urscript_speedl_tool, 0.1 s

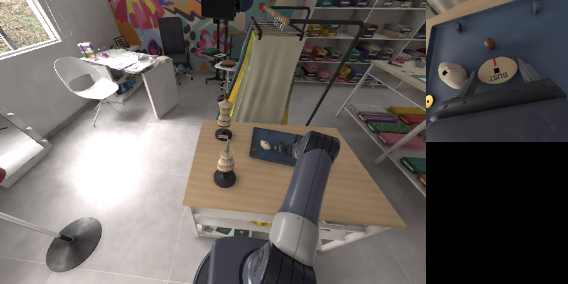R 474 762 684, 10 71 70, 99 1 -15, 87. Base. Head 6 45. Camera 1534, 0 71 70, 100 0 0

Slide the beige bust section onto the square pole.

speedl(in_tool([0.002, -0.004, 0.003, 0.00, 0.00, 0.00]), a=5)
rq_move(136)
set_base([0.000, 0.000, 0.00])
set_head([0.00, 0.00])
